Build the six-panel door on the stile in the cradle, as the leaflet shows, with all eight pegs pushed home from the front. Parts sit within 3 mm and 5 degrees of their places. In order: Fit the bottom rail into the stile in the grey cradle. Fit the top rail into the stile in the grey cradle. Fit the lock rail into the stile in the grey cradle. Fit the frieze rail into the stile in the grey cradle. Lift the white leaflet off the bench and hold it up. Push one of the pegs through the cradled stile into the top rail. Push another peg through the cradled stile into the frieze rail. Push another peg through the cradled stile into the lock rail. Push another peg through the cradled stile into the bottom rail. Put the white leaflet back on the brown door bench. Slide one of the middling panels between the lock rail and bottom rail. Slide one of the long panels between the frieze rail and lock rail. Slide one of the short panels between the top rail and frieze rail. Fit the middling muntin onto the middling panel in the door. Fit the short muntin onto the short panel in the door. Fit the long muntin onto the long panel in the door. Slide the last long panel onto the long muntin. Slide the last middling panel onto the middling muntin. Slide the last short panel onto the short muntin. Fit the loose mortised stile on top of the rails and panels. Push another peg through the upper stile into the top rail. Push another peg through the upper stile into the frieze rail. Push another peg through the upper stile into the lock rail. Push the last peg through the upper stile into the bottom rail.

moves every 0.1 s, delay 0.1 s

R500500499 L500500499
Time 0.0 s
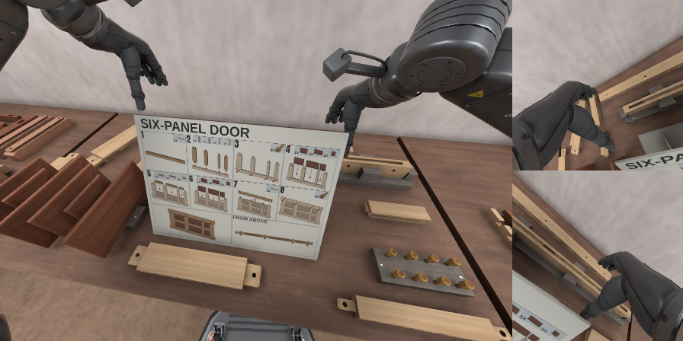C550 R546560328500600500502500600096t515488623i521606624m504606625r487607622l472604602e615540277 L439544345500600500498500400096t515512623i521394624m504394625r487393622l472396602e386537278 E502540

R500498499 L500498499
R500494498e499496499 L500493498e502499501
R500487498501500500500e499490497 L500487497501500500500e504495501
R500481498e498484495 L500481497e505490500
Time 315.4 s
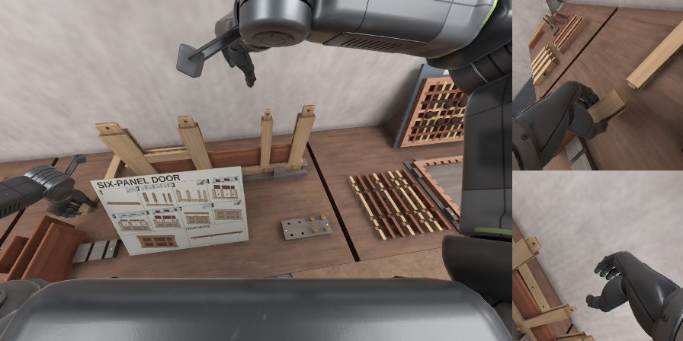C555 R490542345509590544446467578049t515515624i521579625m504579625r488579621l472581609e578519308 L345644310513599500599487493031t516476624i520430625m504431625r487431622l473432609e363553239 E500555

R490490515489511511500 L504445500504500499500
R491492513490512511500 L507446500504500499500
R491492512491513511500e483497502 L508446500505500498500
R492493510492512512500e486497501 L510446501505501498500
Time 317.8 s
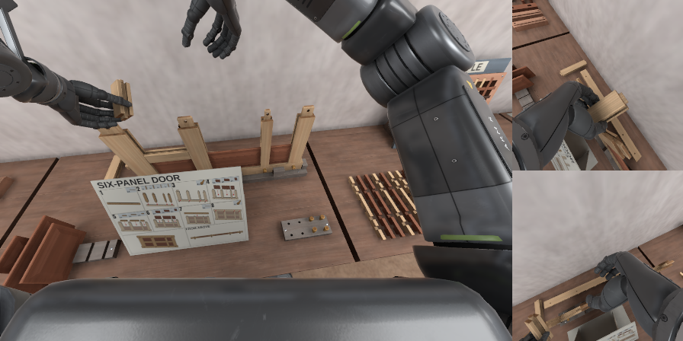C555 R467535360432572510550536579049t515515624i521579625m504579625r488579621l472581609e554527314 L416563343551564558585452478031t514476624i521431625m504431625r487431622l473432609e366551256 E500555

R490510500495512513500e498510502 L548495525504497492500
R485513502496510511500 L548489524503498493500e526501547
R477518504497506507500 L545483522503498494500e528495544
R478518504499503503500e483505500 L534482516502498495500
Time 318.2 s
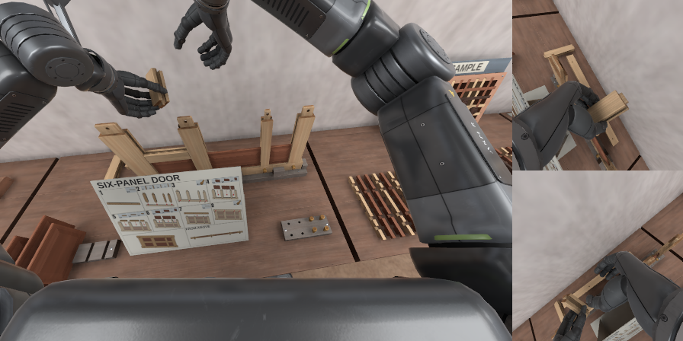C555 R461539361422560518554551567049t515515624i521579625m504579625r488579621l472581609e553531315 L436561354555555563580444479031t514476624i521431625m504430625r487431622l473432609e375554276 E500555

R488511502e491499499 L517491507
L504496500
hold
hold
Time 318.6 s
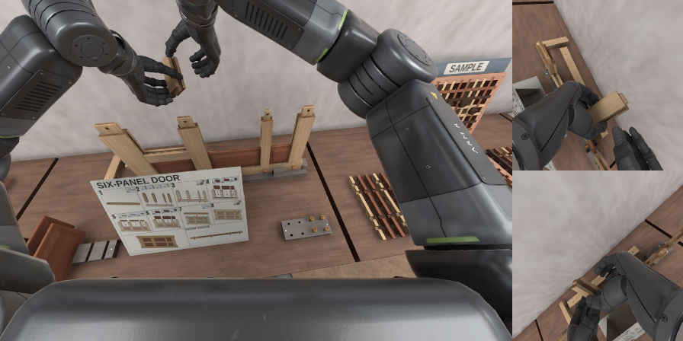C555 R455543363421558519555553565049t515515624i521579625m504579625r488579621l472581609e548532315 L445556358556552564578441480031t514476624i521431625m504430625r487431622l473432609e381552284 E500555

hold
hold
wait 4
R502500499
hold
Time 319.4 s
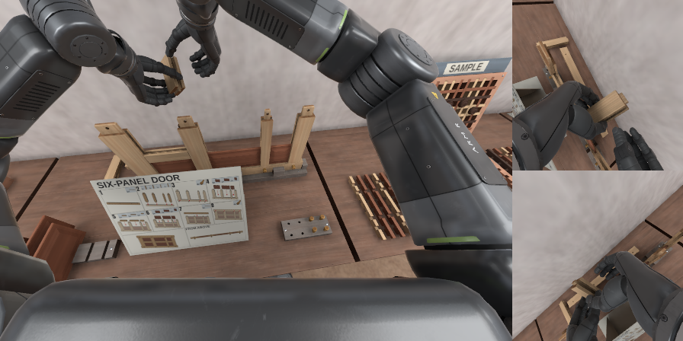C555 R455543362421558519555553565049t515515624i521579625m504579625r488579621l472581609e548532315 L445556358556552564578441479031t514476624i521431625m504430625r487431622l473432609e381552284 E500555

L502500498
hold
hold
R496502500497501498500e491490497 L501500499t499480495m500504499r501507498
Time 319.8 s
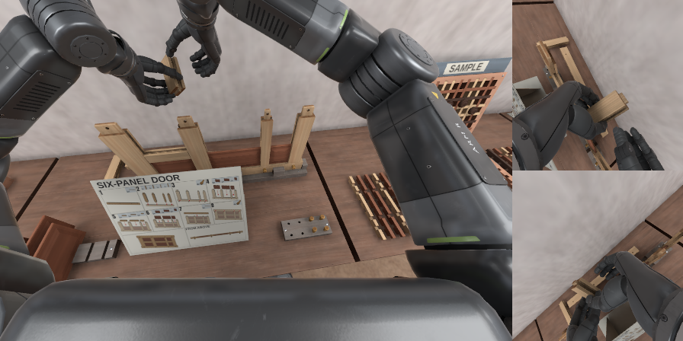C555 R455543362421558519555553565049t515515624i521579625m504579625r488579621l472581609e549532315 L445556358556552564578441479031t514476624i521431625m504430625r487431622l473432609e381552284 E500555

R490504502494502495500e482484493
R484509504e478485493
R482514504e481491495
R483515503e485494496
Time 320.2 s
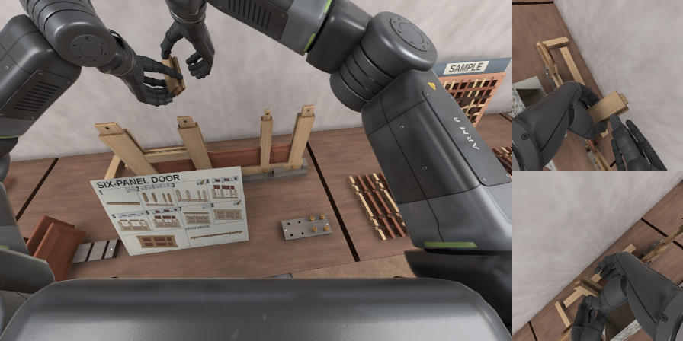C555 R451546364424563517558554561049t515515624i521579625m504579625r488579621l472581609e543527313 L445556358556552564578441479031t514477624i521431625m504431624r488431622l473432609e381552285 E500555

R488511502e488494496
R492507501e493493496
R497504500e496496498
Re499497499
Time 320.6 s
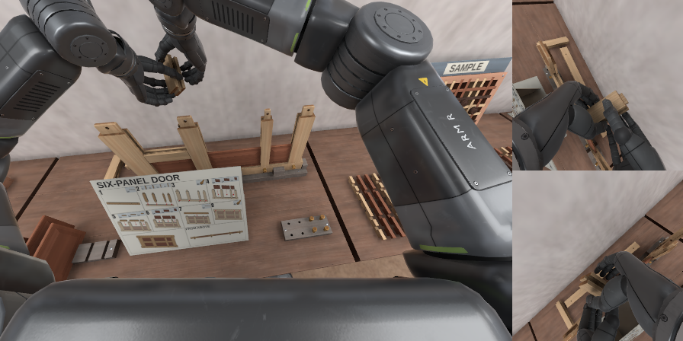C555 R446550365424563517558554561049t515515624i521579625m504579625r488579621l472581609e538525311 L445556358556552564578441479031t514477624i521431625m504431624r488431622l473432609e381552284 E500555

R501501499
hold
Rt500503500i500497500m500498500r500497500l500497500
Rt500505500i500495500m500496500r500495500l500495500
Ri500495500m500496500r500495500l500495500
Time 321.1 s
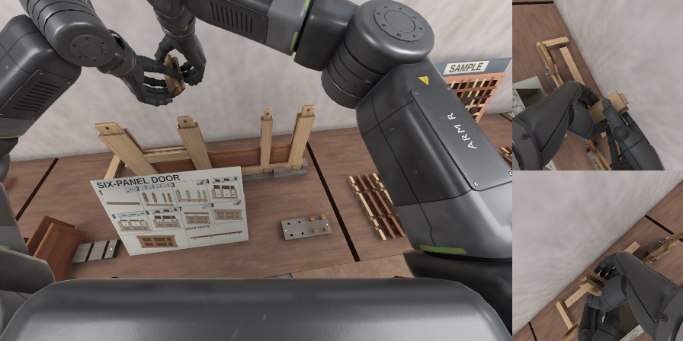C555 R445550365424563517558554561046t515517624i521577625m504578625r488577622l472579609e537524311 L445556358556552564578441479031t514477624i521431625m504431624r488431622l473432609e381552284 E500555

Rt500504500i500495500m500496500r500495500l500495500
Rt500504500i500495500m500496500r500495500l500495500
Rt500504500i500495500m500496500r500495500l500495500
Rt500504500i500495500m500496500r500495500l500495500
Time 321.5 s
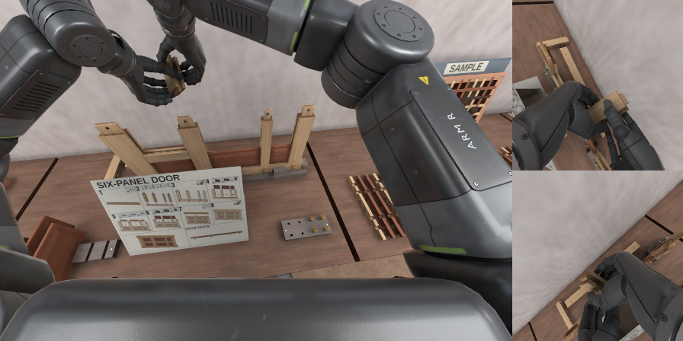C555 R445550365424563517558554561036t515521624i521571625m504573625r488571622l472573609e537524311 L445556358556552564578441479031t514477624i521431625m504431624r488431622l473432609e381552284 E500555

Rt500504500i500495500m500496500r500495500l500495500
Rt500504500i500495500m500496500r500495500l500495500
Rt500505500i499500500m500496500r499500500l500495500
R501500499t500499500i500501500m500496501r500501500l500495500
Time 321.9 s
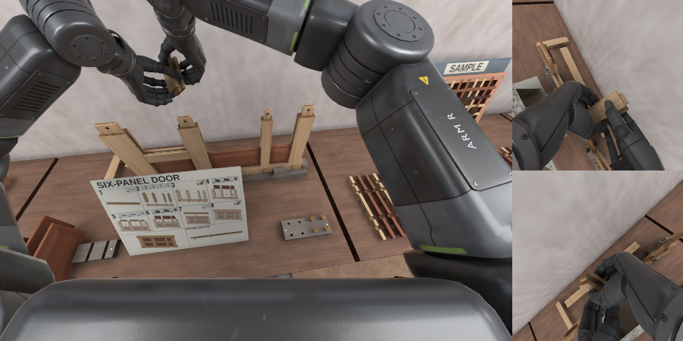C555 R445550365424563517558554561027t515525625i521566626m504568625r488566622l472567609e537524311 L445556358556552564578441479031t514477624i521431625m504431624r488431622l473432609e381552284 E500555

Rm500496501l500499500
Rt501510498i500494499m500499499r500498500
Rt502520495i499489498m500498498r500498499l501499500
Rt502526492i499487496m500496497r500497499
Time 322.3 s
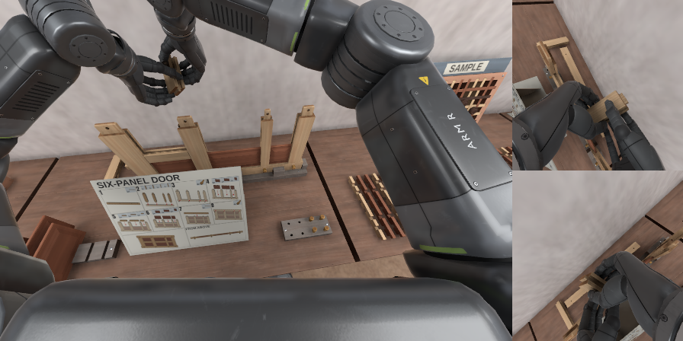C555 R445550365424563517558554561025t515526625i521566626m504566626r487566622l472565609e538524311 L445556358556552564578441479031t514477624i521431625m504431624r488431622l473432609e381552284 E500555

Rt502523493m500494498r500497499
Rt502523493i500486496m500493498l500498499
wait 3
Lt500490498i500505499m500502500r500503499
Lt499500500i500501500m500501500r500501500
Lt500501500i500499500m500499500r500499500l500499500
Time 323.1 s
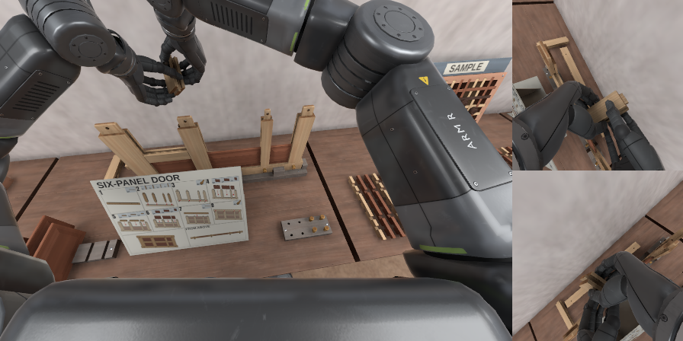C555 R445550365424563517558553561023t515528625i521566626m504566625r487566621l472564609e538524311 L445556358557552564578441479031t514477624i521431625m504431624r488431621l473432609e381552284 E500555

Lt500501500i500498500m500498500r500498500l500498500
Lt500501500i500498500m500497500r500497500l500497500
Lt500502500i500498500m500497500r500497500l500496500
Lt500508500i500491500m500491501r500491500l500488500
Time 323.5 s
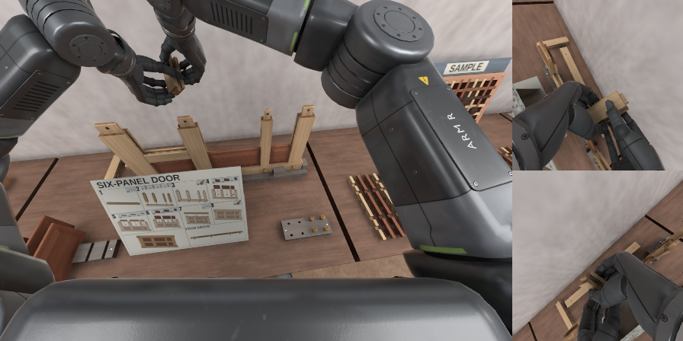C555 R445550365424563517558554561023t516528625i521566626m504566625r487565621l472564609e537524311 L445556358556552564578441479036t514479624i521428626m503428624r487428622l473430609e381552284 E500555

Li500493500m500493501l500489500
Rt500523492i499485495 Lt501504500
hold
hold
hold
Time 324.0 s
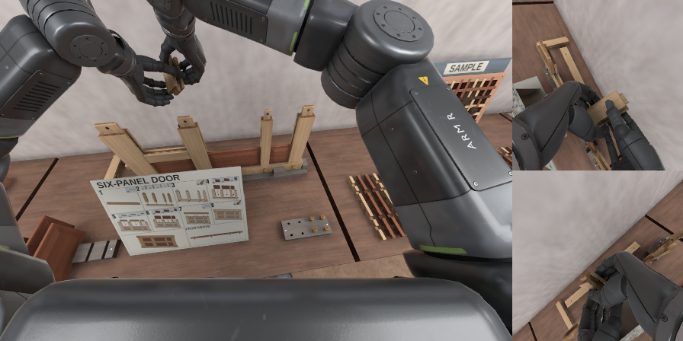C555 R445550365424563517558554561023t516528624i521565626m504566625r487565621l472564609e537524311 L445556358556552564578441479050t515486624i521421626m503421625r487420622l473419609e381552284 E500555

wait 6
L494494491
L486487483
L480481475
R504499498500499499500 L479480473
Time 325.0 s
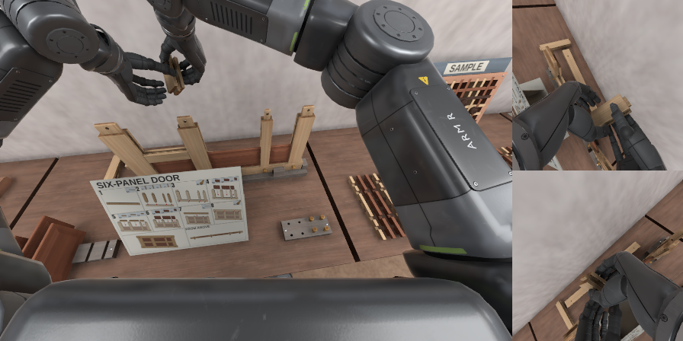C555 R445550365424563517558554561023t516528624i521565626m504566625r487565621l472564609e537524311 L442553355556552565578441479050t515486624i521421626m503421625r487420622l473419609e378551281 E500555

R519497500501494496500t499523492m500493497e517489500 L484484479
R535493501502489492500e531484500 L492491488
R542489503503486489500e534489500
R539486503503484488500e526496501
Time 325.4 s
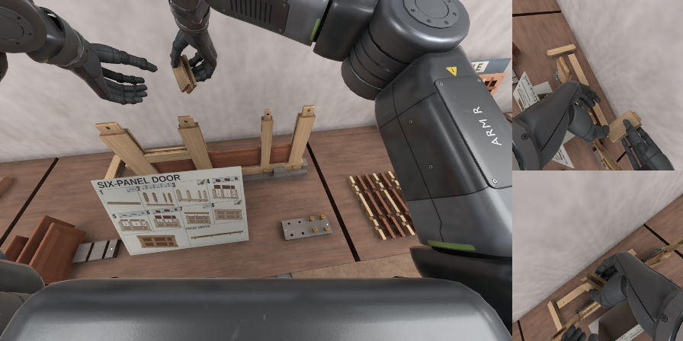C555 R454548365428568511556548568023t515528624i521565626m504565625r487565621l472564609e544521311 L435547347556551565578441479050t515486624i521421626m503421625r487420622l473418609e374549275 E500555

R534486503504484488500e522496500
R531486502504484489500
R531487501504484489500
R532488501504484488500 L501500499
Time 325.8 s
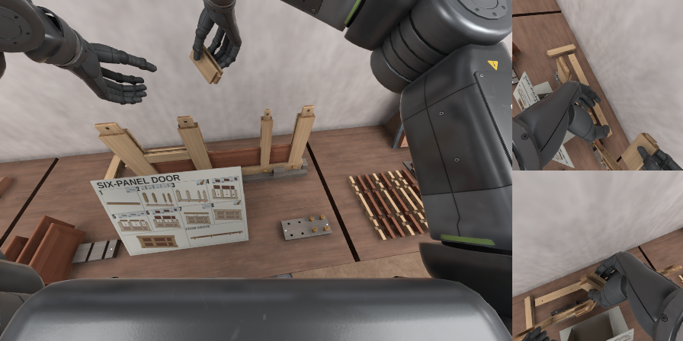C555 R467544366437578501547537580023t515528624i521565626m504565625r487565621l472564609e554519311 L435547347556552564578441479050t515486624i521421626m503421625r487420622l473418609e374549274 E500555

R532491501504484488500
R531493500505484488500
R531496499505485489500l499500500
R532498498505485489500e523496496
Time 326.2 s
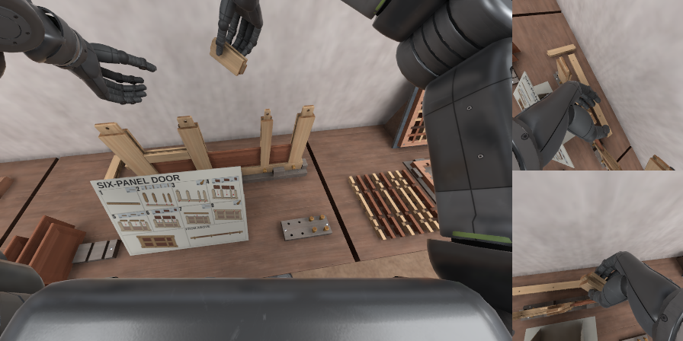C555 R480540367451587494532525591023t515528624i521565626m504565625r487565621l472564609e561517310 L435547347556552564578441479050t515486624i521421626m503421625r487420622l473418609e374549274 E500555

R533502497505485489500e525498495
R533505496505484489500e526500495
R534510495505484488500
R534512494505485488500
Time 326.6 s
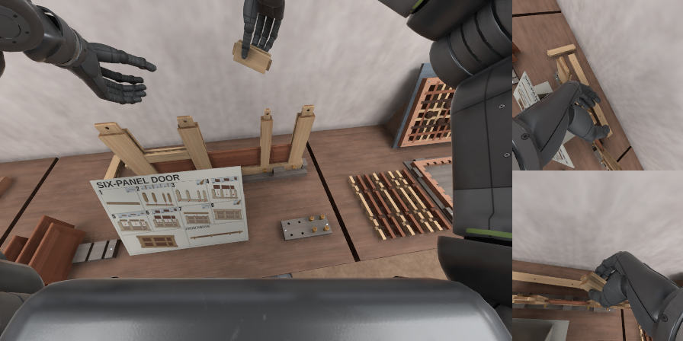C555 R493541366467594491515514598023t515528624i521565626m504565625r487565621l471564609e572516309 L435547347556552564578441479050t515486624i521421626m503421625r487420622l473418609e374548274 E500555

R535519492505485488500l501499500
R535523491506485489500
R535531490506485489500
R532537490506486489500
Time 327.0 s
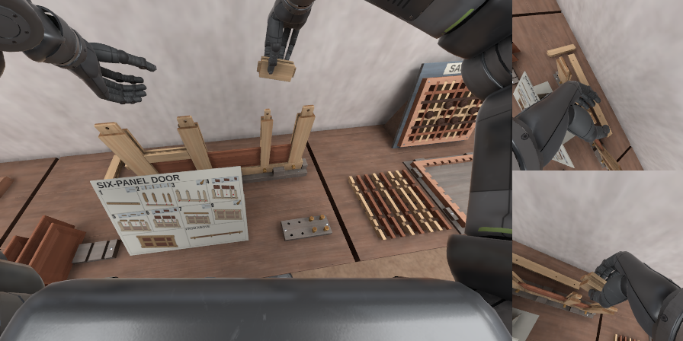C555 R510549363487599495492504600023t515528624i521565626m504565625r487565621l472564609e585520306 L435547347557552564578441479050t515486624i521421626m503421625r487420622l473418609e374548274 E500555

R521542493504490491500e523516494
R510542496503493494500e514514497
R503529498
R501512498
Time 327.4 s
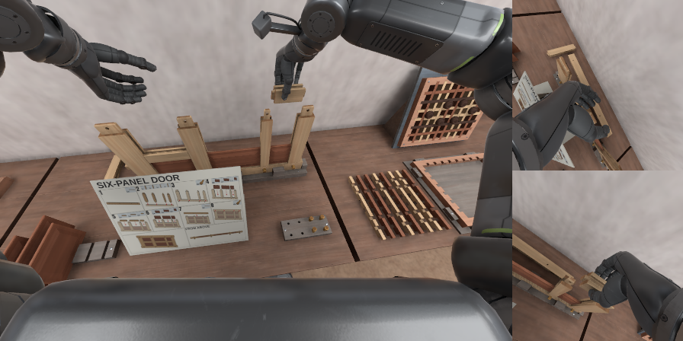C555 R518566361499600500479500598023t515528624i521565626m504565625r487565621l472564609e595527304 L435547347556552564578441479050t515486624i521421626m503421625r487420622l473418609e373548274 E500555

hold
hold
hold
hold
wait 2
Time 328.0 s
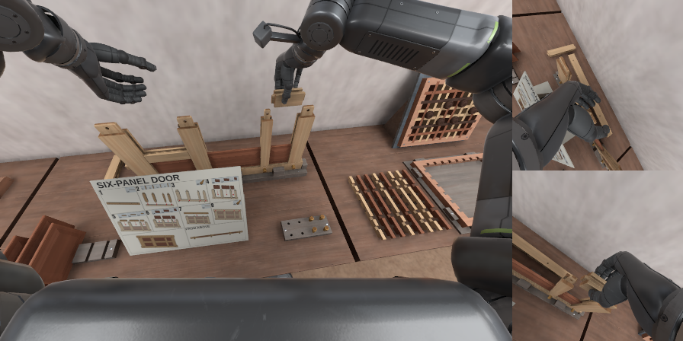C555 R518567361499600500479500598023t515528624i521565626m504565625r487565621l472564609e595528304 L435546347556552564578441479050t515486624i521421626m503421625r487420622l473418609e373548274 E500555

hold
R500500500
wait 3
R501505500499502499500
R502510502498504498500
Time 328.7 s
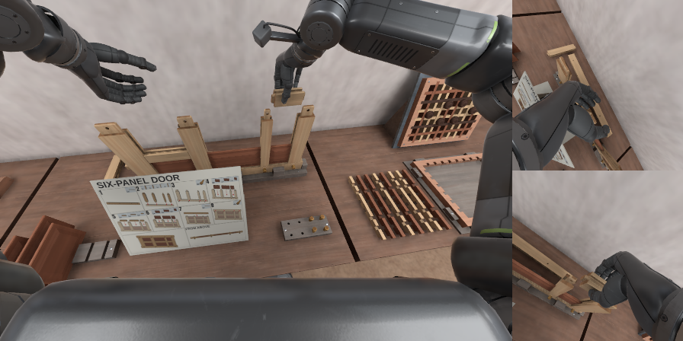C555 R517567361499600500479500598023t515528624i521565626m504565625r487565621l472564609e595528304 L435547347556552564578441479050t515486624i521421626m503421625r487420622l473418609e374548274 E500555

R501515502
R501517500
R501519499
R501517499
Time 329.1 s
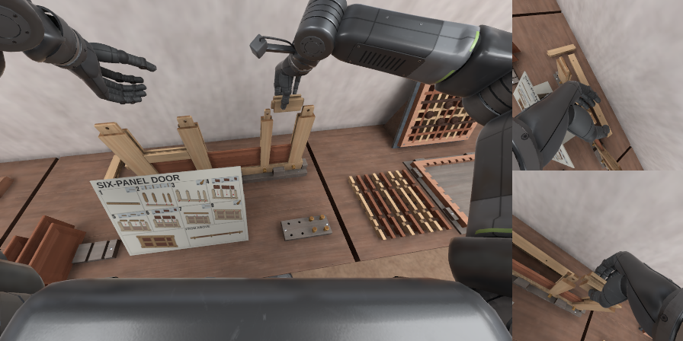C555 R518572362501600498482502598023t515528624i521565626m504565625r487565621l472564609e594530305 L435547347556552564578441479050t515486624i521421626m503421625r487420622l473418609e374548274 E500555

R500511499
R500504499
hold
hold
hold
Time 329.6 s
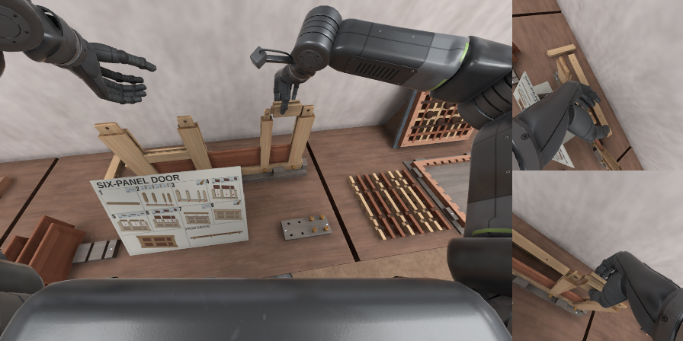C555 R518576362500600498482502598023t515528624i521565626m504565625r487565621l472564609e594532305 L435547347556552564578441479050t515486624i521421626m503421625r487420622l473418609e374548274 E500555

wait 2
R502500499499500505500
R504501499498500508500
R504504499499500507500
R502506499
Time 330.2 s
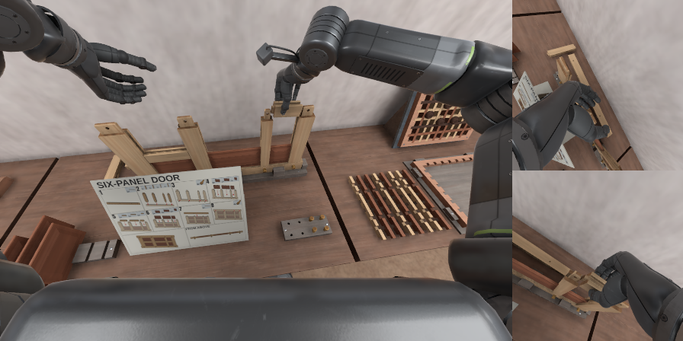C555 R518577362494600496482502598023t515528624i521565626m504565625r487565621l472564609e597533304 L435547347556552564578441479050t515486624i521421626m503421625r487420622l473418609e374548274 E500555

R501505500500500500500
R501504500
R501503499500500497500
R500504499501500495500
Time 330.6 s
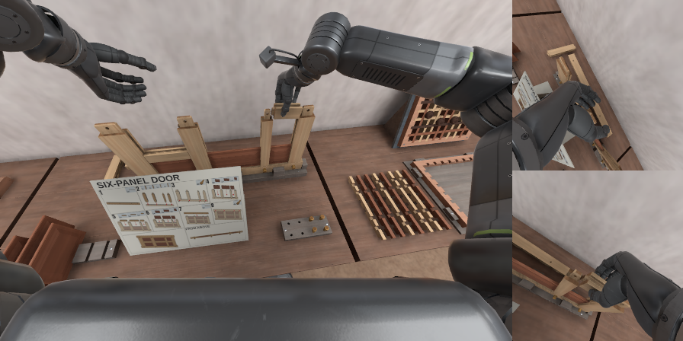C555 R519578362493600496482502598023t515528624i521565626m504565625r487565621l472564609e598535304 L435547347556552564578441479050t515486624i521421626m503421625r487420622l473418609e374548274 E500555

R498504499501500495500t499523493m501493497r500499500l499499500
R497505499501500495500
R499508499
R500510499
